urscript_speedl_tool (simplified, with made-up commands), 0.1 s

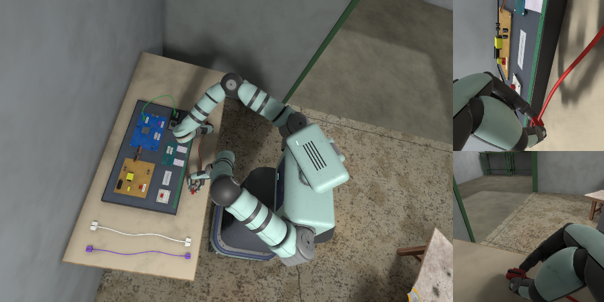R 141 1100 665, 10 68 73, 99 0 -14, 3, tips 13 28 104, 13 50 104, 6 37 52. L 94 1099 327, -8 79 -61, 99 0 -14, 3, tips 13 -30 103, 13 -53 105, 6 -38 52. Base. Camera 1960, 19 88 43, 98 -21 0

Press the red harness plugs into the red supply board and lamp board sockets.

right: speedl(in_tool([0.012, -0.006, -0.012, 0.00, 0.00, 0.00]), a=5)
right: rq_move(255)
right: set_thumb([0.000, 0.000, 0.000])
right: set_index([0.000, 0.000, 0.000])
right: set_middle([0.000, 0.000, 0.000])
left: speedl(in_tool([-0.012, -0.007, -0.014, 0.00, 0.00, 0.00]), a=5)
left: rq_move(255)
left: set_thumb([0.000, 0.000, 0.000])
left: set_index([0.000, 0.000, 0.000])
left: set_middle([0.000, 0.000, 0.000])
set_base([0.000, 0.000, 0.00])
